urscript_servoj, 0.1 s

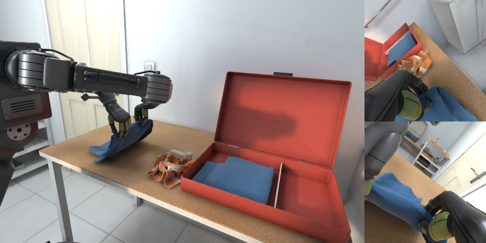R joints 77 50 -91 82 123 -58 -69, 500 -188 131, 0 9 -100, 6 99 9, 3, tips 18 43 122, 21 62 126, 4 60 125, -13 57 122, -28 56 109. L joints 70 -2 -87 93 67 -62 5, 329 -196 132, 0 8 -100, -2 100 8, 3, tips 17 -41 122, 21 -61 125, 4 -59 125, -13 -56 122, -28 -57 109. Torso joints 469. Base. Camera -294 -843 501, 84 44 -33, 48 -88 4
servoj([1.3523, 0.8688, -1.5873, 1.4330, 2.1512, -1.0037, -1.2094]) # right
rq_move(247) # right
set_thumb([0.018, 0.043, 0.122]) # right
set_index([0.021, 0.062, 0.126]) # right
set_middle([0.004, 0.060, 0.125]) # right
set_ring([-0.013, 0.057, 0.122]) # right
set_little([-0.028, 0.056, 0.109]) # right
servoj([1.2173, -0.0348, -1.5109, 1.6189, 1.1704, -1.0884, 0.0808]) # left
rq_move(246) # left
set_thumb([0.017, -0.041, 0.122]) # left
set_index([0.021, -0.061, 0.125]) # left
set_middle([0.004, -0.059, 0.125]) # left
set_ring([-0.013, -0.056, 0.122]) # left
set_little([-0.028, -0.057, 0.109]) # left
set_torso([0.469])
set_base([0.000, 0.000, 0.0000])

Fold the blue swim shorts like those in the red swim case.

servoj([1.4263, 0.8430, -1.5878, 1.4827, 2.1355, -1.0141, -1.0977]) # right
rq_move(255) # right
set_thumb([0.019, 0.064, 0.112]) # right
set_index([0.020, 0.044, 0.120]) # right
set_middle([0.004, 0.052, 0.122]) # right
set_ring([-0.012, 0.054, 0.122]) # right
servoj([1.2967, 0.0357, -1.4780, 1.7214, 1.2474, -1.1287, 0.1104]) # left
rq_move(255) # left
set_thumb([0.019, -0.063, 0.112]) # left
set_index([0.020, -0.045, 0.120]) # left
set_middle([0.005, -0.052, 0.122]) # left
set_ring([-0.013, -0.055, 0.121]) # left
set_base([0.000, 0.000, 0.0006])
